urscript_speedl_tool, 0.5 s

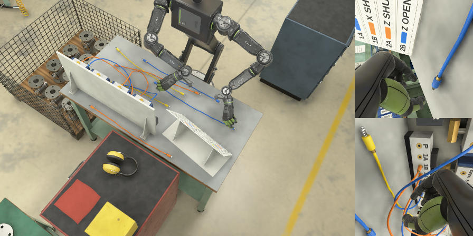R -66 1652 1140, -64 67 39, -53 -1 -85, 17, tips 15 24 124, 16 70 126, 6 44 74, -10 40 66, -22 39 60. L 413 1696 883, 63 67 -40, 54 0 84, 18, tips 15 -24 125, 15 -70 125, 7 -43 74, -10 -40 66, -21 -39 59. Base. Camera 2550, 3 88 48, 100 -3 0

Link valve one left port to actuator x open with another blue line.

speedl(in_tool([-0.003, -0.090, 0.136, 0.16, 0.00, 0.15]), a=5) # right
rq_move(209) # right
set_thumb([0.000, 0.000, 0.000]) # right
set_index([0.000, 0.000, 0.000]) # right
set_middle([0.000, 0.000, 0.000]) # right
set_ring([0.000, 0.000, 0.000]) # right
set_little([0.000, 0.000, 0.000]) # right
speedl(in_tool([0.000, 0.000, 0.000, 0.00, 0.00, 0.00]), a=5) # left
rq_move(208) # left
set_thumb([0.000, 0.000, 0.000]) # left
set_index([0.000, 0.000, 0.000]) # left
set_middle([0.000, 0.000, 0.000]) # left
set_ring([0.000, 0.000, 0.000]) # left
set_little([0.000, 0.000, 0.000]) # left
set_base([0.000, 0.000, 0.000])
